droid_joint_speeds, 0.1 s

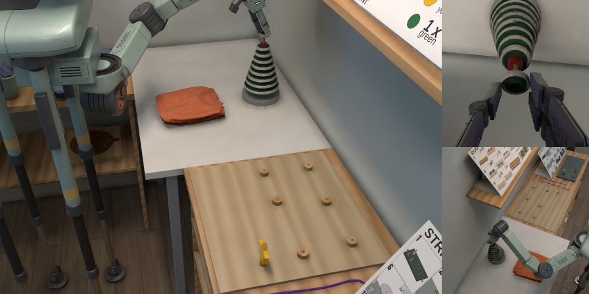R joints -73 103 61 81 90 98 157, 760 301 1078, 40 9 -91, -22 98 0, 34. Torso joints 598. Base. Camera 450 -1233 1728, 8 80 -60, 99 -10 0

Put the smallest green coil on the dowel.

[-0.05, -0.10, 0.06, 0.14, 0.05, -0.07, -0.05, 0.80, 0.000, 0.000, 0.000, 0.00]
